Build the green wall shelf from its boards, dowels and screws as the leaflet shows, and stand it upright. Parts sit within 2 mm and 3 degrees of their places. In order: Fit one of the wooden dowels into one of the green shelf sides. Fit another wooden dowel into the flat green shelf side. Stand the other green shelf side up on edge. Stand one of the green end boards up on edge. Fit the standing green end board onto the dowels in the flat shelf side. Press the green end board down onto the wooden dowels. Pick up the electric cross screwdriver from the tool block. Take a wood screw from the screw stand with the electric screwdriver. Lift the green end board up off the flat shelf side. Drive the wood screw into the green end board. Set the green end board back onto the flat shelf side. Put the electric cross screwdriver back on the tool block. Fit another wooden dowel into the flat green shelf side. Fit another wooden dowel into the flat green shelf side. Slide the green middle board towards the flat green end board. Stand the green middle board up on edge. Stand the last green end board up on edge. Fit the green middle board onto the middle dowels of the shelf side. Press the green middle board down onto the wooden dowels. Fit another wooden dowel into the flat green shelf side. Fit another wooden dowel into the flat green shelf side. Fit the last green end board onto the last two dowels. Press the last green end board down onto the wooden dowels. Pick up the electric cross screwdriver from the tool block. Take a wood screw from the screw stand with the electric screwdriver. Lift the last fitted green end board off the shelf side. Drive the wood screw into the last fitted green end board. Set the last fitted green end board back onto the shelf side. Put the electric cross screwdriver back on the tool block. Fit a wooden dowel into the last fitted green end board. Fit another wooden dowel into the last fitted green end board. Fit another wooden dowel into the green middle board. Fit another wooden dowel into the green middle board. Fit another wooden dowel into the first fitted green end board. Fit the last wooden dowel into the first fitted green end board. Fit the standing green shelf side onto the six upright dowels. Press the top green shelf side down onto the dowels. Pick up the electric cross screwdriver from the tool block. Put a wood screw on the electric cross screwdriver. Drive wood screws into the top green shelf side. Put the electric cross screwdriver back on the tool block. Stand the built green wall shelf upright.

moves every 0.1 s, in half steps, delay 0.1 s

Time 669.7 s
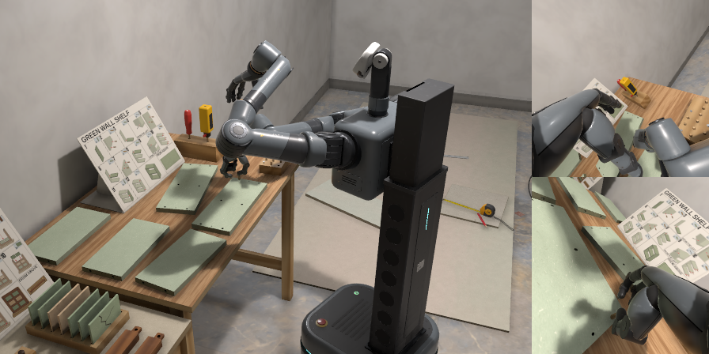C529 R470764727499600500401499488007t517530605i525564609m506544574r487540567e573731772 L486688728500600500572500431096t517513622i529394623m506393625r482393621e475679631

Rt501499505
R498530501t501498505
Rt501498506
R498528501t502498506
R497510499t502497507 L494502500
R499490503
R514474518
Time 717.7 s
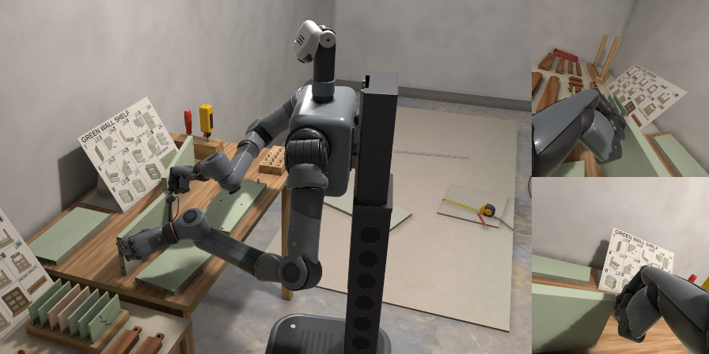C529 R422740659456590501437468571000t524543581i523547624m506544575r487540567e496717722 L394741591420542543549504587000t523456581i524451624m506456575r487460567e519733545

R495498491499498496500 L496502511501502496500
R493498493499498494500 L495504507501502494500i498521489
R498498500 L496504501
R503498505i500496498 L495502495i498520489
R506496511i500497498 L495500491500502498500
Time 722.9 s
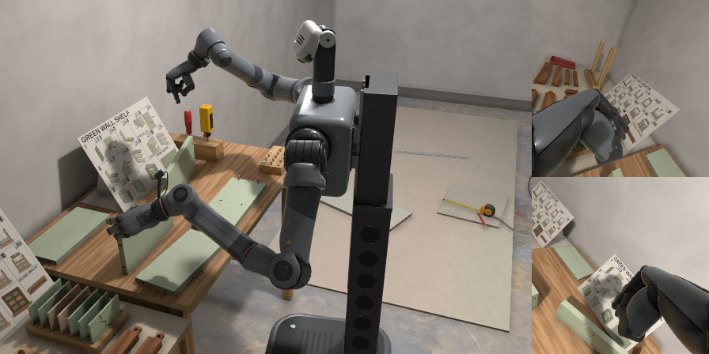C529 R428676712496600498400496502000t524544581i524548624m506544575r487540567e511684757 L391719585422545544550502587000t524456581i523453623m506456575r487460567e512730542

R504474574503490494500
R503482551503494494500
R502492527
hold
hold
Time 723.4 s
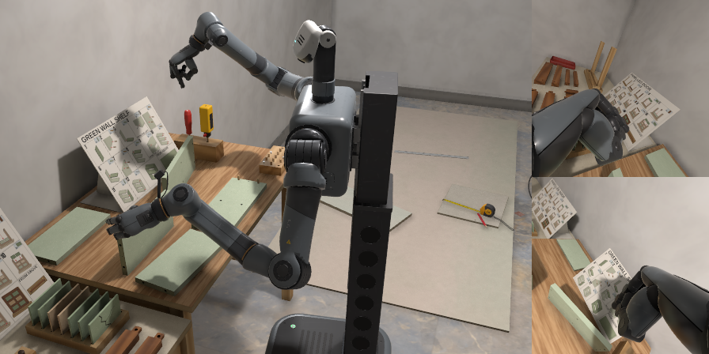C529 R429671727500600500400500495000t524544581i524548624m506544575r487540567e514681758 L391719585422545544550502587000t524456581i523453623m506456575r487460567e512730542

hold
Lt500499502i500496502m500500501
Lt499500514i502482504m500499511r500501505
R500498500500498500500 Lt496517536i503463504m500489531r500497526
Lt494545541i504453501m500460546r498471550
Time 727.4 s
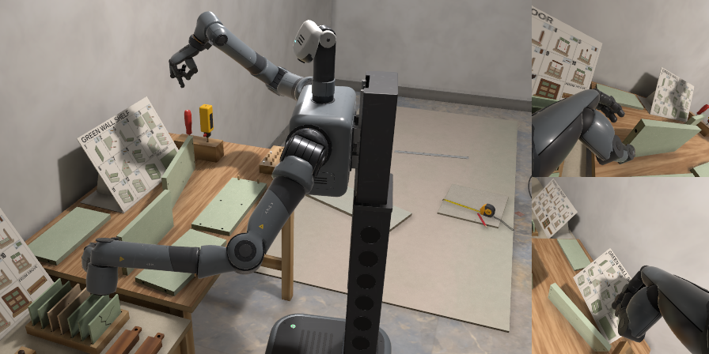C529 R429671726500600500400500494000t524544581i524548624m506544575r487540567e514681758 L389739582533543584593500464054t517488623i527418625m506418624r484418621e485713538

L498488522
hold
L500498500
hold
hold
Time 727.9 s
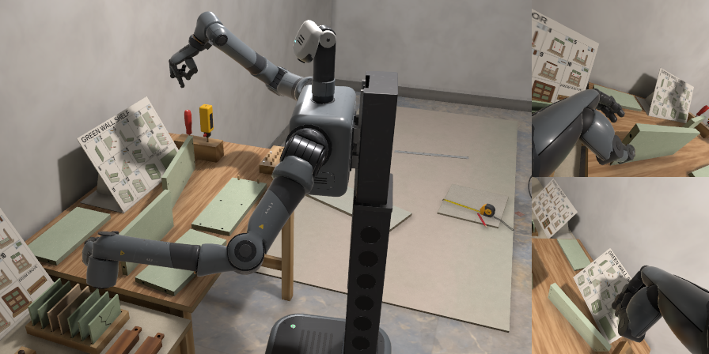C529 R429671726500600500400500494000t524544581i524548624m506544575r487540567e514681758 L389738585533543584593500464054t517488623i527418625m506418624r484418621e485714538

hold
L505506517
L512514535
L519522546
L520526550
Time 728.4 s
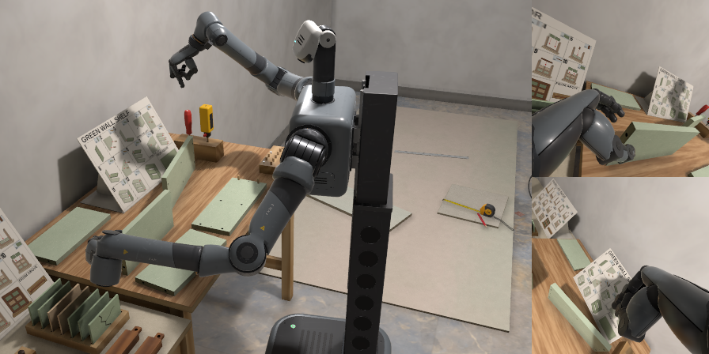C529 R429671726500600500400500494000t524544581i524548624m506544575r487540567e514681758 L391740591533543584593500464054t517488623i527418625m506418624r484418621e487716538

L519528554
L520526552e513514504
L517522545
L514518537
L508510522
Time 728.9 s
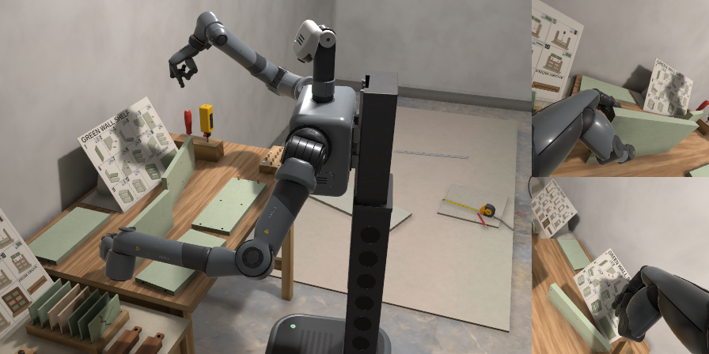C529 R429671726500600500400500494000t524544581i524548624m506544575r487540567e514681758 L396747604533542584593500464054t517488623i527418625m506418624r484418621e491720540

hold
L500500498500502500500
L500500498t500497500i500503500m500503500r500503500
Lt500495500i500505500m500505500r500505500
Lt500495500
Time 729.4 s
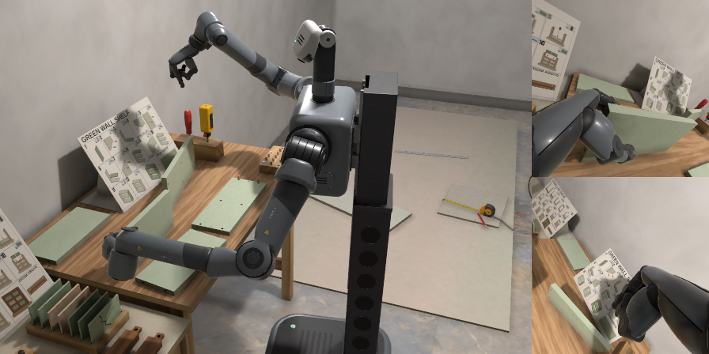C529 R429671726500600500400500494000t524544581i524548624m506544575r487540567e514681758 L397747605534542584593500463049t517486623i526421625m506420624r484420621e491720540

Lt500496500i500505500m500505500r500505500
Lt500496500i500505500m500505500r500505500
Li499505500m500505500r500505500
Lt500497500i499505500m500505500r500505500
Lt500497500i499505500m500505500r500506500
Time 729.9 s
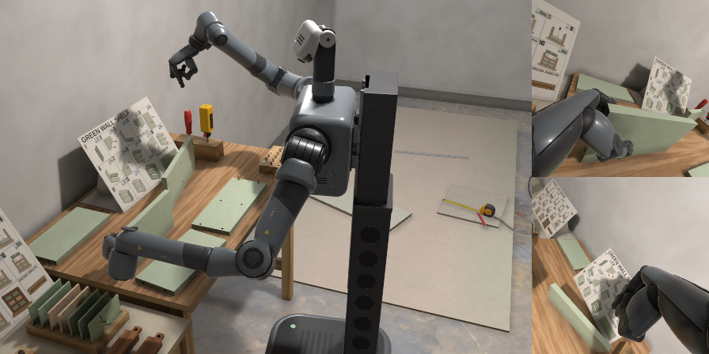C529 R429671726500600500400500494000t524544581i524548624m506544575r487540567e514681758 L397747605534542584593500463037t517481623i526428625m506428624r485428621e491720540

Lt500496500i499506500m500505500r500505500
Li499506500m500505500r500506500
Lt500496500i499506500m500505500r500506500
Lt500496500i499506500m500505500r501506500
Lt500496500i499506500m500505500r501506500
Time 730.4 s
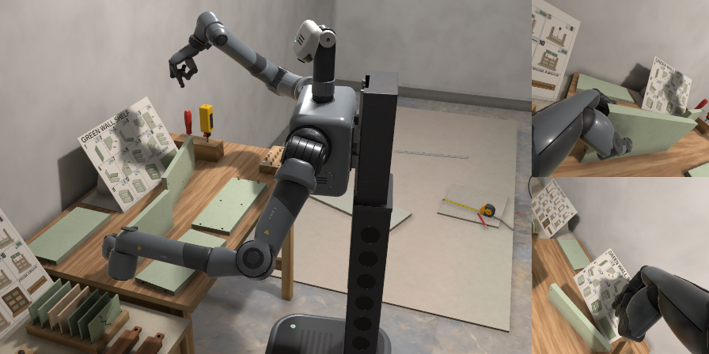C529 R429671726500600500400500494000t524544581i524548624m506544575r487540567e514681758 L397747605534542584593500463023t517476623i525437625m506435624r486436621e491720540

Lt500496500i500500499m500505500r501506500
Lt500496500m500505500r501506500
Lt499500500i500497500m500505500r500500499
Lm500505500
Lt501489498i500504499m500503499r500503499
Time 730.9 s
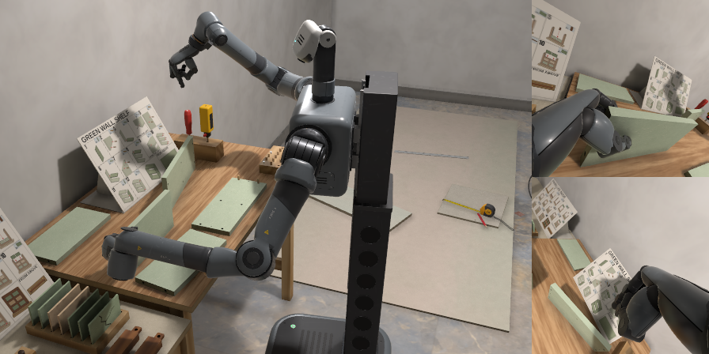C529 R429671726500600500400500494000t524544581i524548624m506544575r487540567e514681758 L397747605534542584593500463019t517474624i525437625m506442625r486440621e491720540

Lt504465486i499517493m500508495r500504499
Lt508449471i498528487m500514492r501507498
Lt509448466i498528485m500518490r501509496
Li498529484m500520489
hold
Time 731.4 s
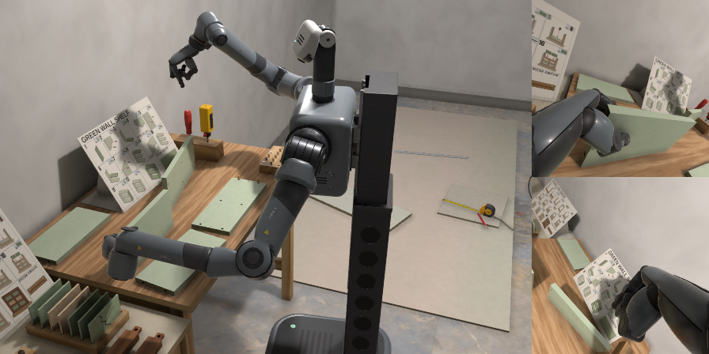C529 R429671726500600500400500494000t524544581i524548624m506544575r487540567e514681758 L397747605533543584593500463011t517468623i525440623m506441625r486441621e491720540

Li498530484
hold
R500496500 L500496502
R500480500 L503484507493500503500
R502462500 L506466515485500506500
R504454501e495460503 L508448524478500508500
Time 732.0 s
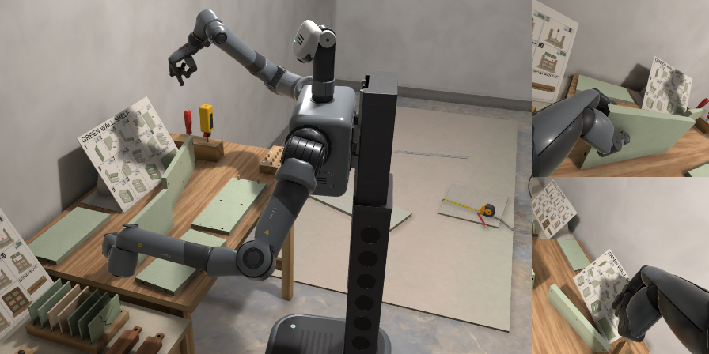C529 R428667726500600500400500494000t524544581i524548624m506544575r487540567e512679758 L397744606533547582593500463011t517468623i525440624m506441625r486442621e492719538

R504456501e503452507 L511438530474500510500
R502472502e505470505 L512434535472500511500
L514436537470500511500
L513440541470500511500
L515442545472500511500
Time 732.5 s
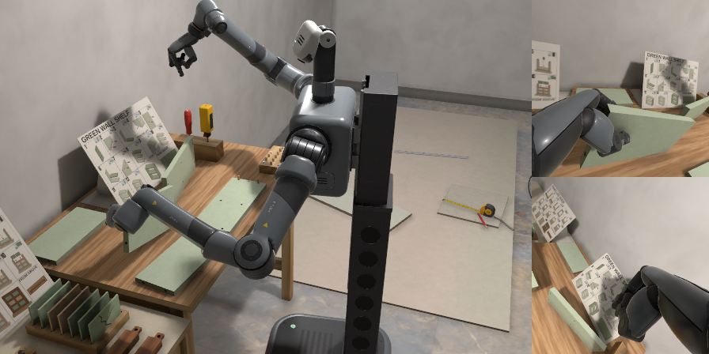C529 R428661726500600500400500494000t524544581i524548624m506544575r487540567e513672759 L401729615526570566593500463011t517468623i525440624m506441625r486442621e489709531

L516444547472500511500
L518448548472500511500
L518452552472500511500
L519454554472500511500
L521458556472500511500
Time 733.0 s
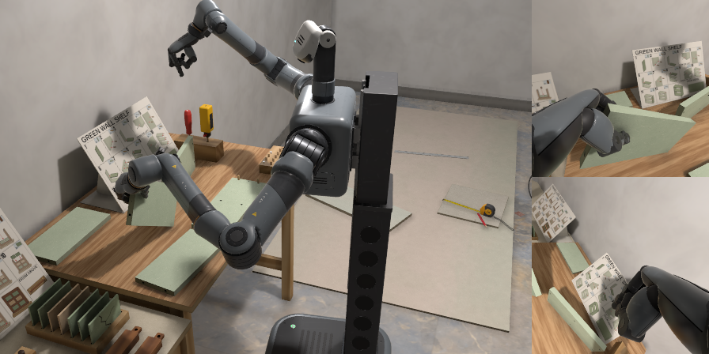C529 R429661726500600500400500494000t524544581i524548624m506544575r487540567e513672759 L406716628518588545593500463011t517468623i525440624m506441625r486442621e480701533

L521460558472500509500
L522462561472500509500
L522458563472500511500
L522446561474500510500
L525438559476502510500
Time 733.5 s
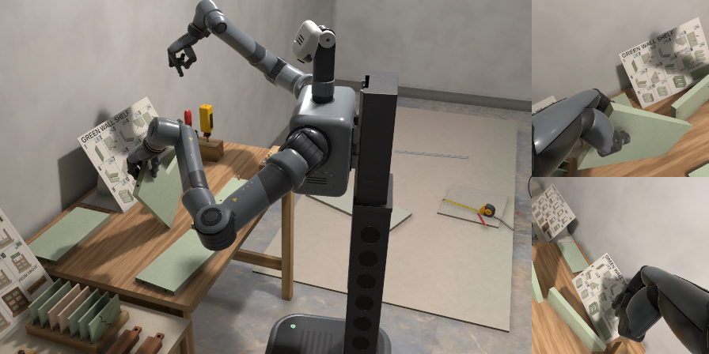C529 R428661727500600500400500494000t524544581i524548624m506544575r487540567e513672759 L412706643508598520593500463011t518468623i525440624m506441624r486443620e464694545

L533446558482512511500
L543464560488522510500
R502498498 L553480560492528511500
L557490560494534511500e483490530
L558492563496536511500e485494530
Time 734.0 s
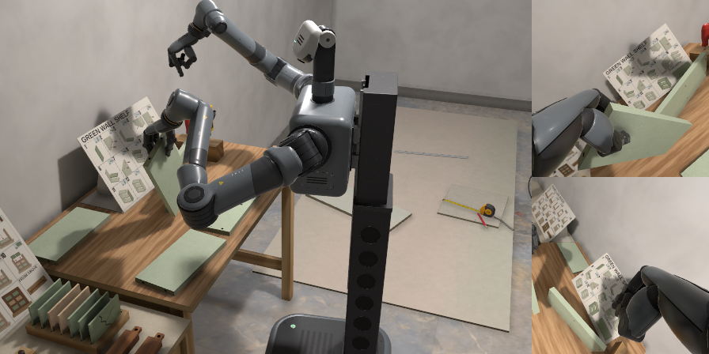C529 R428661726500600500400500494000t524544581i524548624m506544575r487540567e513672759 L424698658499600507583505445011t518468623i525440624m506441624r486442620e455689558

L560492563496536511500e484494534
L560492563496536511500e483492538
L559492561496534511500
L561492561496534513500
L561492561494536513500
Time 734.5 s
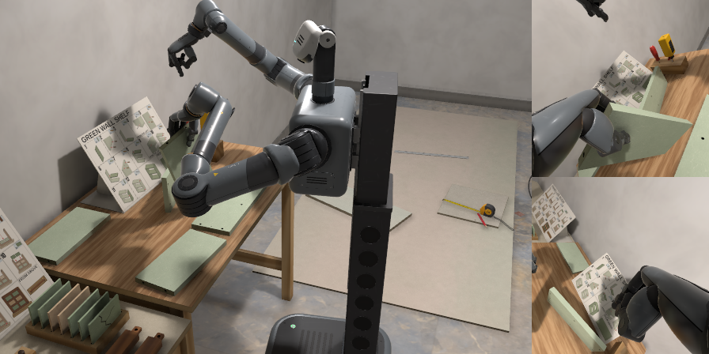C529 R428661727500600500400500494000t524544581i524548624m506544575r487540567e513672759 L440697674489599504560510421011t518468623i525440624m506441624r486442620e451687568

L561492561494536511500
L561492561494536511500
L561492561496536511500
L559492561496534511500
L559492561496534513500t508450467m500521488
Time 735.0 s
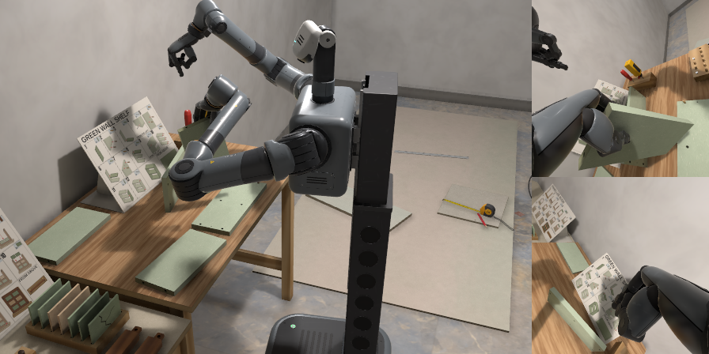C529 R428661727500600500400500494000t524544581i524548624m506544575r487540567e513672759 L456696691478598504529510405011t518468623i525440624m506441625r486442620e448683583

L561492561494536513500
L561492561494536513500
L559494559496534511500
L559492559496534511500
L559492559494536513500
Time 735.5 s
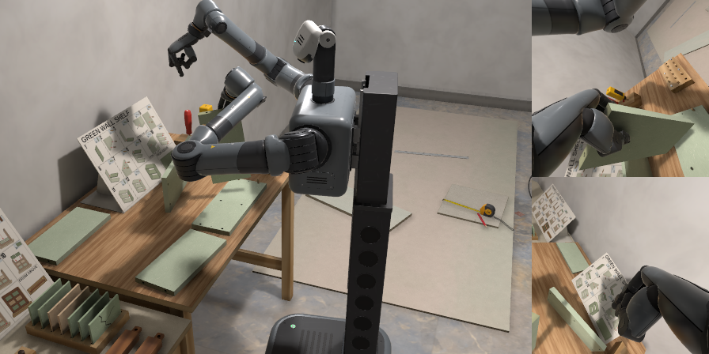C529 R429661727500600500400500494000t524544581i524548624m506544575r487540567e513672759 L472695707468595507496506400011t518468623i525440624m506441624r486442620e449677600

L559492561496536513500
L557492558496534511500
L552494551496530510500
L544498542496526510500
L526510525499516506500
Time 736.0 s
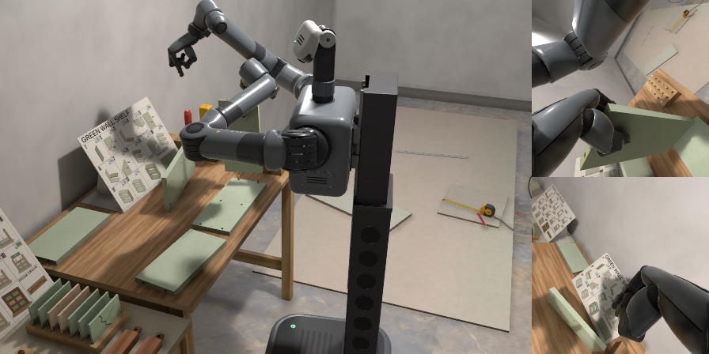C529 R429661727500600500400500494000t524544581i524548624m506544575r487540567e513672759 L486694721462591513466499406011t518468623i525440624m506441625r486442620e453671616

L512520510499508504500
L504516501t507451468
L500504498502500500500
hold
hold
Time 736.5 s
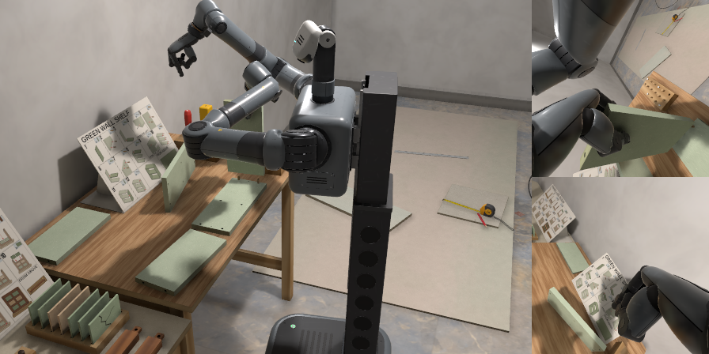C529 R429661727500600500400500494000t524544581i524548624m506544575r487540567e513672759 L488698723461591515463499407011t517468623i525440624m506441625r486442620e454673617

hold
hold
L500496498
hold
L503496496500500502500
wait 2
L500496500
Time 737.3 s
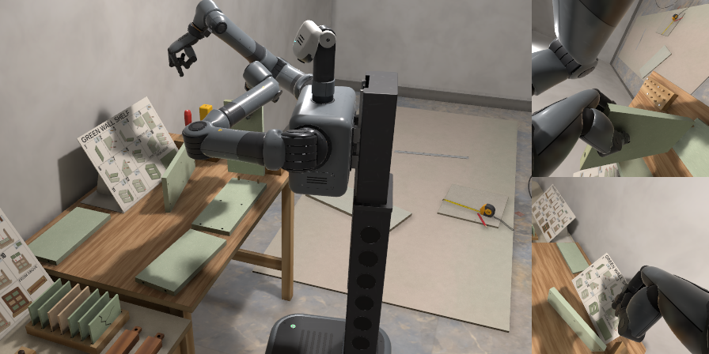C529 R429661727500600500400500494000t524544581i524548624m506544575r487540567e513672759 L488698722461591514463499407011t517468623i525440624m506441625r486442620e454673617

L502500500500502500500
L508504499500506502500
L512510500498510502500
L512510500498512502500
L508508499500510502500
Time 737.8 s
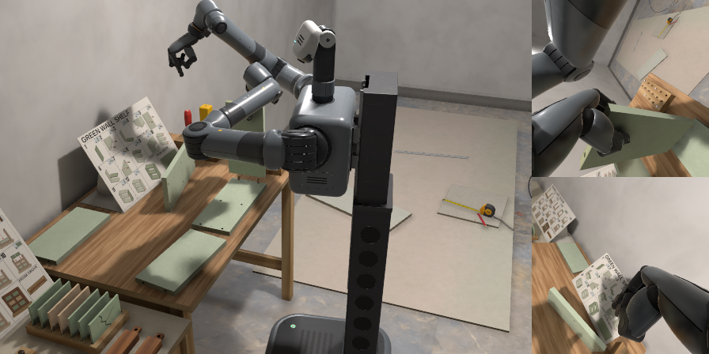C529 R429661727500600500400500494000t524544581i524548624m506544575r487540567e513672759 L490700723461591516457497410011t517468623i525440624m506441625r486442620e454673617

L504502499
hold
hold
L502500500
L502504500
hold
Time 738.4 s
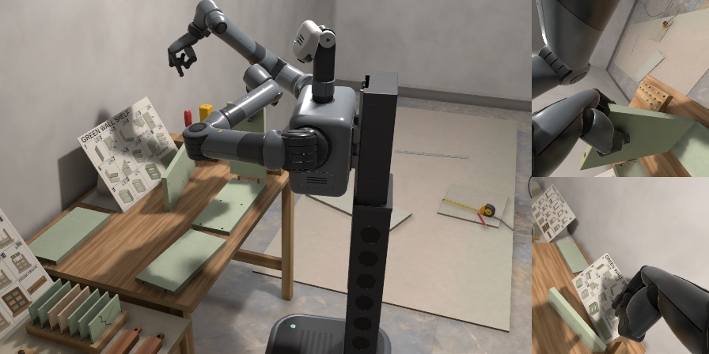C529 R429661727500600500400500494000t524544581i524548624m506544575r487540567e513672759 L490701723461591517455497411011t517468623i525440624m506441625r486442620e454674617

L500498498
hold
hold
L500500498
L500502498
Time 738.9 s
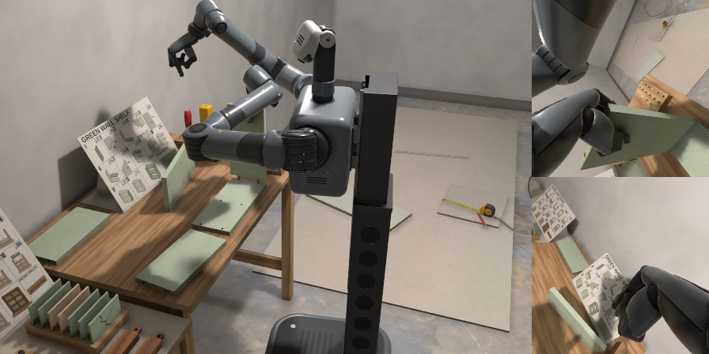C529 R429661727500600500400500494000t524544581i524548624m506544575r487540567e513672759 L490702723461591517455497411011t517468623i525440624m506441625r486442620e454674616

L500504498
L500504498
L502506498
L502508500
L502510500
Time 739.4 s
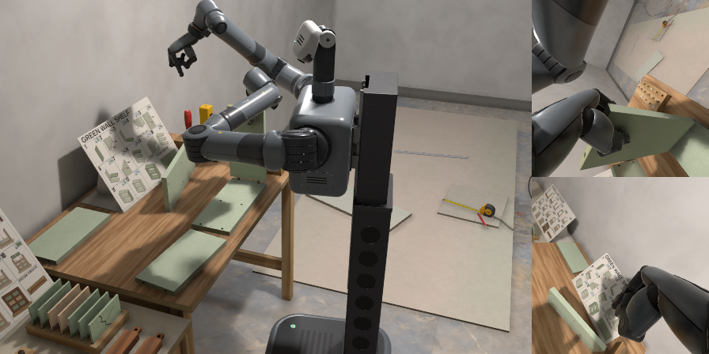C529 R429661727500600500400500494000t524544581i524548624m506544575r487540567e513672759 L490704723461590517455498411011t517468623i525440624m506441624r486442620e454675616

L500514498
L500518498
L498522500
hold
hold
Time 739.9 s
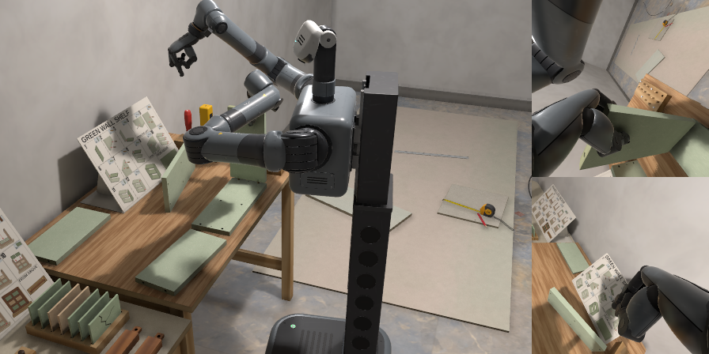C529 R429661726500600500400500494000t524544581i524548624m506544575r487540567e513672759 L490705723460590518456498410011t517468622i525440624m506441624r486442620e454676616

hold
L500508500
L500502500t505460480i498524489m500517492r501507497
L500500500t501485495i499509497m500506497r500502499
Lt500501500i500499500m500499500r500499500
L500500498r500498500
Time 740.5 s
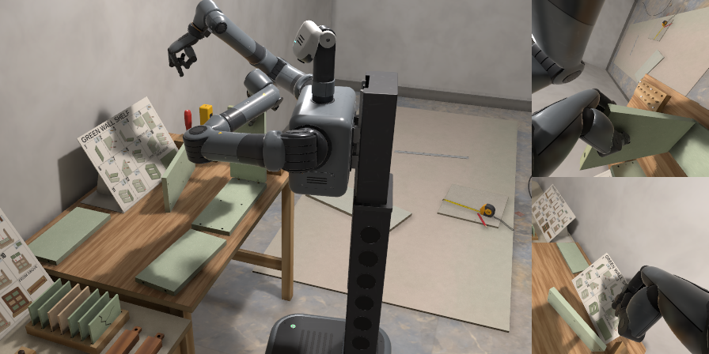C529 R429661727500600500400500494000t524544581i524548624m506544575r487540567e513672759 L490704723461590517455497410013t517470623i525440624m506441625r486442621e454676616

Lt500501500i500498500m500498500r500498500
Lt500501500i500498500m500498500r500497500
Lt500505500i501494500m500493500r499493500
Lt500511500i501487500m500488500r499488500
Lt500513500i501485500m500486499r499486500
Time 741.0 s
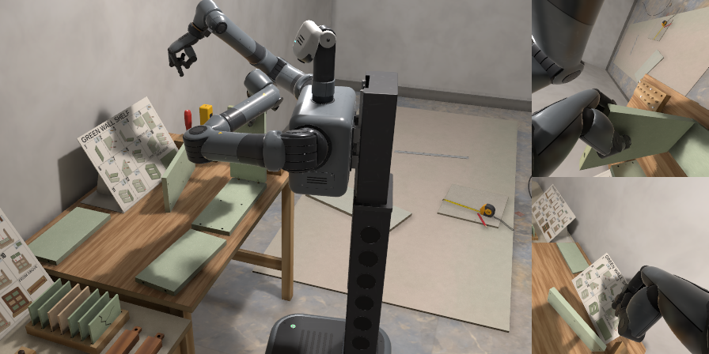C529 R429661727500600500400500494000t524544581i524548624m506544575r487540567e513672759 L491704722461590517455497411026t517475623i525432624m506433625r486434621e454676616

Lt500509501i501490501m500490500r499489500
L500500500i500497501m500495500
Lt500501500
Li500501500
hold
L502496498
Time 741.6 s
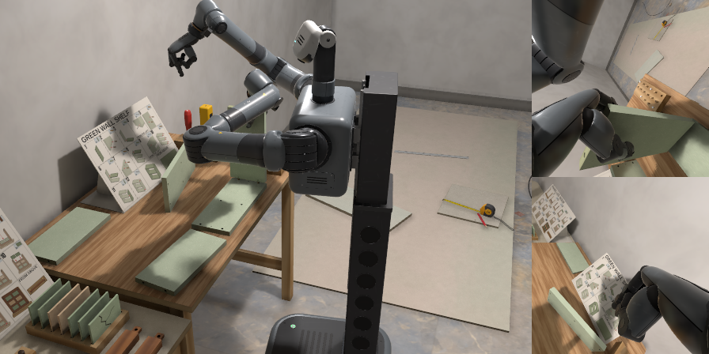C529 R429661726500600500400500494000t524544581i524548624m506544575r487540567e513672759 L490704722461590517455497411044t517484623i526423625m506423625r485423621e454676616

L509480497e498482500
L517460493e501472508
L526440490e501460508
L532430489e499432504
L528436489e502418500
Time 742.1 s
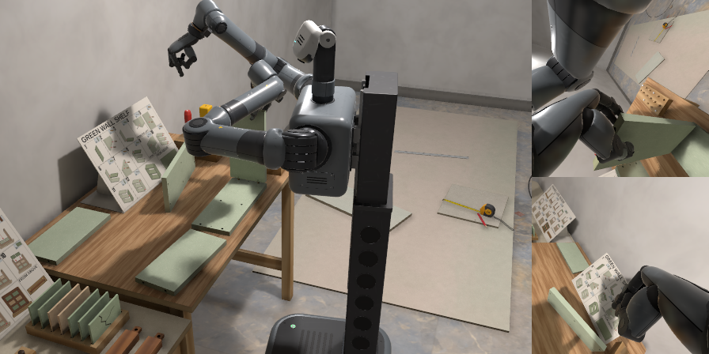C529 R429661727500600500400500494000t524544581i524548624m506544575r487540567e513672759 L495693720461590517455497411044t517484623i526423625m506423625r485423621e454666617

L522452492e504432499
L511474496e503462496
Le502488500
hold
hold
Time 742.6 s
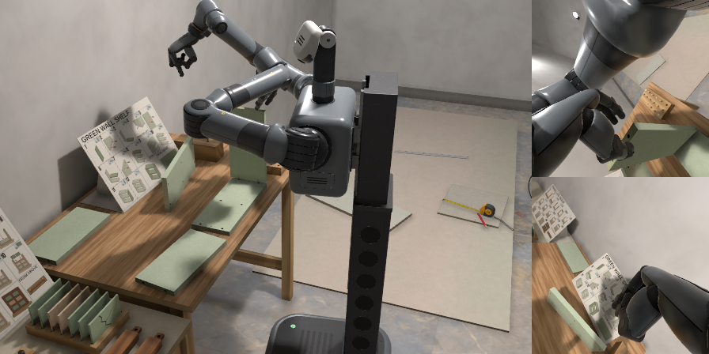C529 R429661727500600500400500494000t524544581i524548624m506544575r487540567e513672759 L498686719461590517455497411044t517484623i526423625m506423625r485423621e454657617

hold
hold
Lt504498501i500496500m500499500
Lt528485499i502479498m500487502r500495501
Lt549463487i504456489m500461500r498480501
Lt549442470i506447479m500440488r496457494
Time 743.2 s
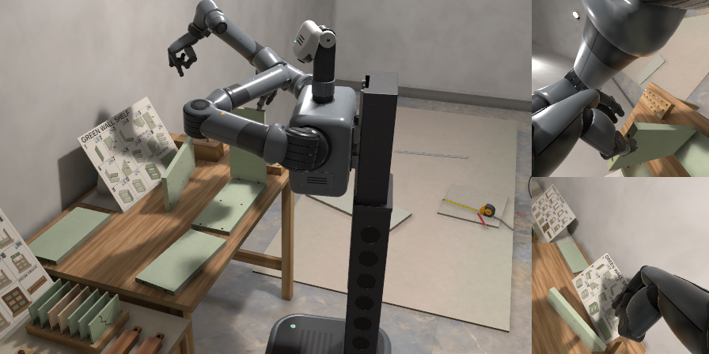C529 R429661727500600500400500494000t524544581i524548624m506544575r487540567e513672759 L498687719461590517455497411050t544471623i528403623m506409627r484417622e454657617

Lt523433457i505456474m500441477r495444481
Lt496446462i503478483m500462477r495455477
Li501490490m500483486
Lt491490493i500500501m500496496r499493493
Lt495505505i497523519m500520514r501507506
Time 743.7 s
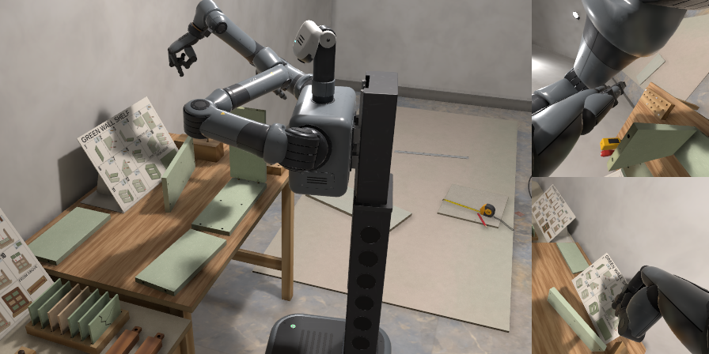C529 R429661727500600500400500494000t524544581i524548624m506544575r487540567e513672759 L498687719461590517455497411030t563400576i533359598m506349603r478358600e454657617

Lt492520512i494555530m500568520r505545520
Lt482533512i492577523m500599490r508588503
Lt470543503i493572507m500581461r507589465
Lt469538494i496544497m500542453r504556448
Lt480523494i498519496
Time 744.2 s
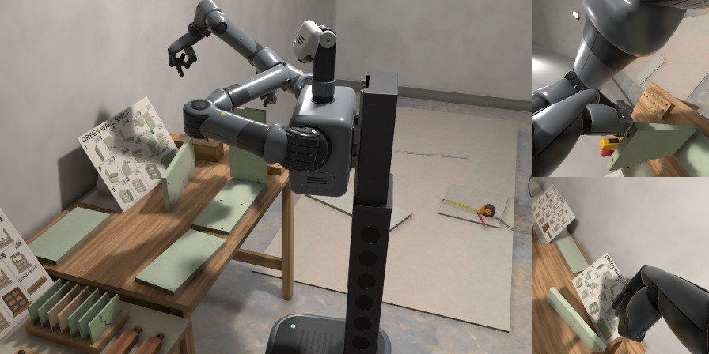C529 R429661726500600500400500494000t524544581i524548624m506544575r487540567e513672759 L498687719461590517455497411000t536444588i524448625m506453585r487458582e454657617

Li500505498
Lt490505494i500494502m500501497r500500496
L500496500501498496500t491504494
L498488498504496490500t491506496i501492503
R508504499500496502500 L494482497505492485500t491504496
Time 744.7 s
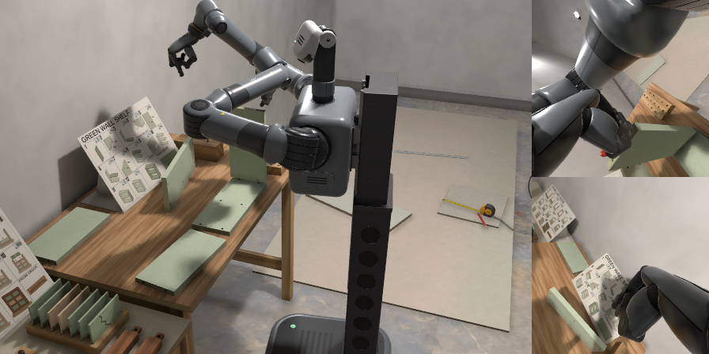C529 R429661727500600500400500494000t524544581i524548624m506544575r487540567e513672759 L498685719463591517457499410000t534453587i522465618m506456575r487459567e454657616

R520512499497490504500 L492476497507488481500t492504494
R538520500495482505500 L492470499508486475500t492505496
R554528503493472507500 L492468499509486473500t492505494
R562534502490466509500 L490468498509484471500t493506495i501486507
R566538503488464508500 L489470496509484471500t493506494
